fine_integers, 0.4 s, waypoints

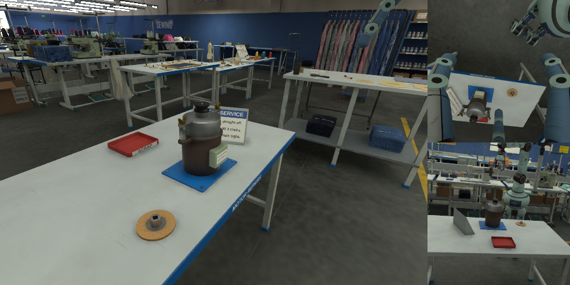R 263 -221 467, 0 0 -100, 0 100 0, 142, tips 0 -82 147, 71 41 147, -71 41 147. Base. Camera 152 267 467, 72 -54 -44, -59 -81 3
26296,-22146,46747,-2,31401,-27,14210,0,-8182,14668,7073,4076,14674,-7072,4075,14675,0,0,0

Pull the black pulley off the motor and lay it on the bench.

26405,-22289,46713,-2,31413,0,14210,0,-8180,14669,7071,4075,14675,-7071,4075,14675,2604,-2609,373
